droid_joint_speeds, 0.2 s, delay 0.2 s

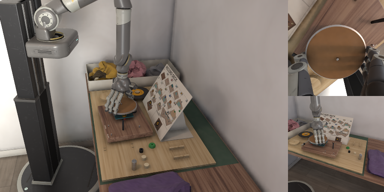R joints -6 56 -7 125 61 2 62, 431 -25 109, -2 -7 -100, -53 -85 7, 152, tips 0 -97 173, 30 96 175, 0 100 173, -30 96 174. Torso joints 968. Base. Camera 602 -1379 959, -3 87 -50, 100 5 3

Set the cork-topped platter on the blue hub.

[0.04, 0.05, 0.05, -0.03, 0.01, -0.05, 0.00, 0.00, 0.000, 0.000, 0.000, 0.000, 0.000, 0.000, 0.000, 0.000, 0.000, 0.000, 0.000, 0.000, 0.000, 0.000, 0.000, 0.00]
